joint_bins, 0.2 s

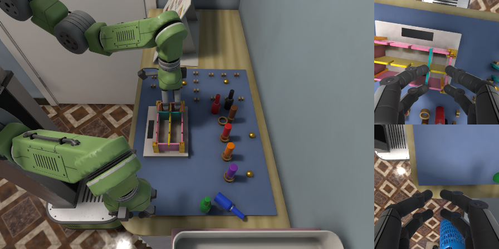R joints 20 -31 82 61 57 -144 37, 422 -322 998, 0 0 -100, 100 1 0, 11, tips 18 -14 147, 18 13 146, -18 14 146, -18 -14 146. L joints -21 -2 54 60 125 146 61, 494 22 985, -1 -6 -100, -12 99 -5, 26, tips 18 21 147, 18 -21 147, -18 -21 147, -18 21 147. Torso joints 812. Base. Camera 531 -461 1570, 2 55 -83, 100 -1 2

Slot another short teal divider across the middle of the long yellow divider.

128 128 128 128 128 128 128 23 128 128 128 128 128 128 128 128 128 128 128 128 143 124 129 132 115 142 156 53 128 128 128 128 128 128 128 128 128 128 128 128 128 128 128 128
